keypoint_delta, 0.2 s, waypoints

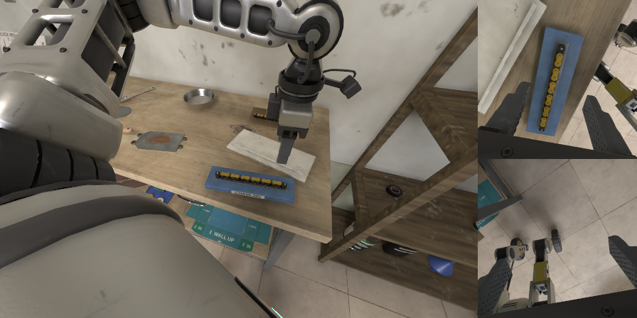R 426 193 6, 0 100 0, 78 0 -63, 110. L 97 255 269, 0 100 0, -20 0 -98, 60. Base. Head 39 48. Camera 428, 0 74 67, 100 0 0

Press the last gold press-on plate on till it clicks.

done
